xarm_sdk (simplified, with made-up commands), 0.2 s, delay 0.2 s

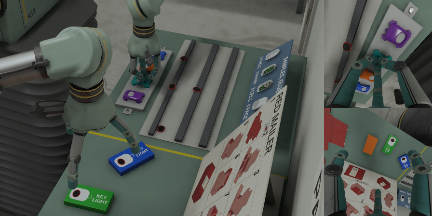R 463 -411 221, 0 0 -100, 0 100 0, 142, tips 0 -82 147, 71 41 147, -71 41 147. L 367 78 25, 0 0 -100, -46 -89 0, 0, tips 0 8 147, 7 -4 147, -7 -5 147. Camera 821 -1009 946, -26 70 -66, 93 36 2
right.set_servo_cartesian([463.1, -410.6, 220.9, 179.9, -0.1, 179.9])
right.set_gripper_position(850)
right.move_thumb(0.0, -81.8, 146.7)
right.move_index(70.7, 40.8, 146.7)
right.move_middle(-70.7, 40.8, 146.7)
left.set_servo_cartesian([367.2, 77.7, 25.0, -180.0, -0.2, -27.6])
left.set_gripper_position(2)
left.move_thumb(0.0, 7.7, 146.9)
left.move_index(7.3, -4.1, 147.0)
left.move_middle(-6.9, -4.8, 147.0)

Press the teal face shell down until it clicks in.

right.set_servo_cartesian([464.9, -410.6, 220.1, 179.9, -0.2, 179.9])
left.set_servo_cartesian([368.4, 74.2, 28.3, -180.0, 0.0, -27.1])
left.set_gripper_position(1)
left.move_thumb(0.0, 8.9, 148.1)
left.move_index(5.4, -2.7, 146.7)
left.move_middle(-6.1, 2.1, 147.4)
